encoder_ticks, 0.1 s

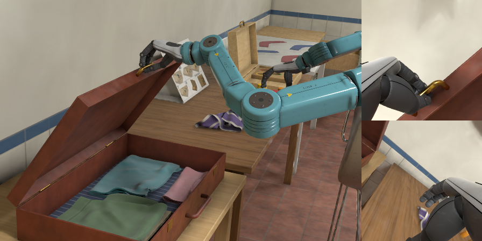R joints 95 57 -105 120 -149 61 -97, 522 -233 303, 25 0 -97, 97 0 25, 80, tips 15 -1 124, 21 94 126, 4 94 125. L joints 64 49 -47 96 12 -61 56, 667 361 457, 63 16 -76, -74 -20 -65, 0, tips 15 -43 123, 21 -50 125, 5 -48 123. Torso joints 430. Base. Camera -285 1544 830, 54 -78 -33, -81 -58 6
3126,2700,849,3415,355,2746,945,80,15,-1,124,21,94,126,4,94,125,2777,2606,1517,3135,2182,1359,2689,0,15,-43,123,21,-50,125,5,-48,123,430,0,0,2048

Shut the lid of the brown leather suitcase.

3127,2703,849,3418,354,2747,945,80,15,-1,124,21,94,126,5,94,125,2727,2639,1523,3218,2151,1337,2730,0,17,-69,110,19,-30,114,5,-42,119,430,0,0,2048
